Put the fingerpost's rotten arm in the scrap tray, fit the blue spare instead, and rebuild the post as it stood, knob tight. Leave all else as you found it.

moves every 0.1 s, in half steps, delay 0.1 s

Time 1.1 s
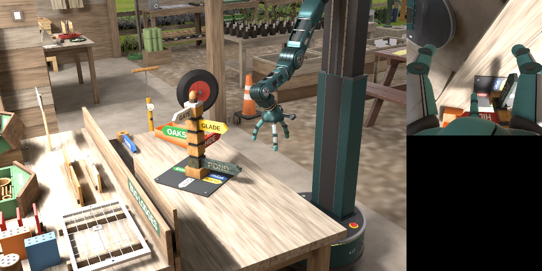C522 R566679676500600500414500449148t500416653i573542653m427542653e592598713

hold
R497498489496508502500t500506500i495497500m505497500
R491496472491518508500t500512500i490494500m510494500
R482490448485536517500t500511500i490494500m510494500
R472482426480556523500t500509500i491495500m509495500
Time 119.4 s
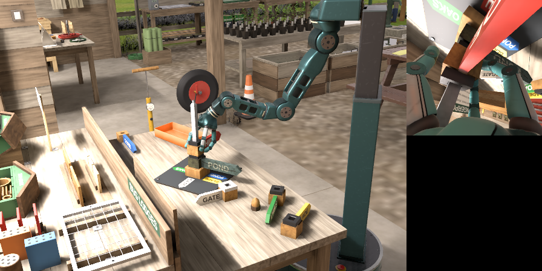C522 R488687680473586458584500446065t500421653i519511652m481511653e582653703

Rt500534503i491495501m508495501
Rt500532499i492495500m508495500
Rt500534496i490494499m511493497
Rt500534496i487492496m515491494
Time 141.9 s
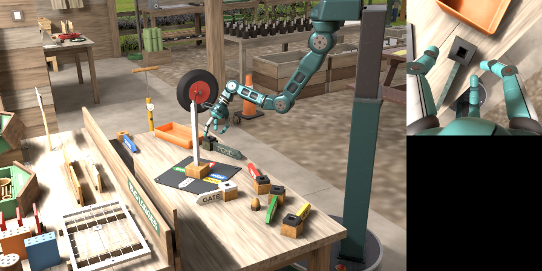C522 R507696759483597520577500564066t500420652i519511653m481511653e587653728

R493546503500496500500
R491548504
R491546506500498500500
R491542504
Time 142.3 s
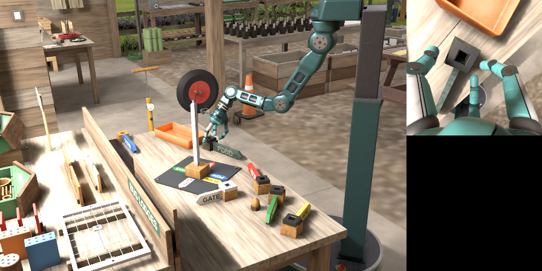C522 R505706760483597519575500566066t500420652i519511653m481511653e586653729

R492534501500498500500
R492526497
R495514498
hold
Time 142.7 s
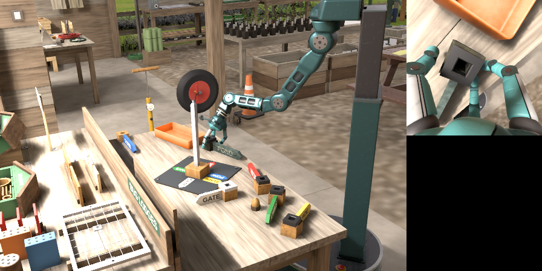C522 R503714760483597519575500567066t500420652i519511653m481511653e584651730

hold
Rt500511501i493496500m507496500
Rt500529504
Rt500529502m507496499
Rt500525499m508495498
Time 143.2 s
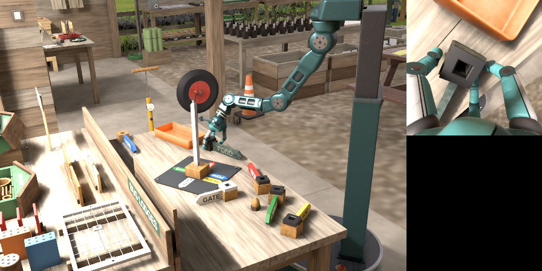C522 R503714760483597519575500567052t500432654i515509653m485509653e584651730

Rt500529497i496498498m510494496
Rt500534496i493496496m512493494
Rt500534496i491495495m514492492
Ri489494494m516491491
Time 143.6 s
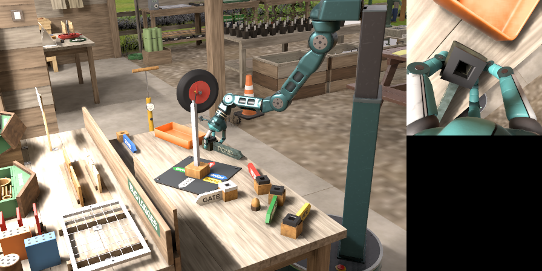C522 R503714760483597519575500567046t500440654i515509654m485508654e584651730

Ri487493493m516491491
Ri486492491m517490490
hold
hold
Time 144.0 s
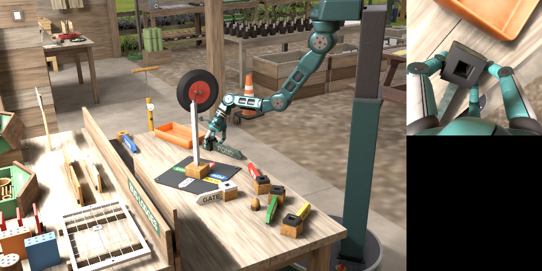C522 R503714760483597519575499567045t500440654i514508653m486508654e584651730

R498482501
R503460501501502502500
R517436504501510502500
R537420507498518501500
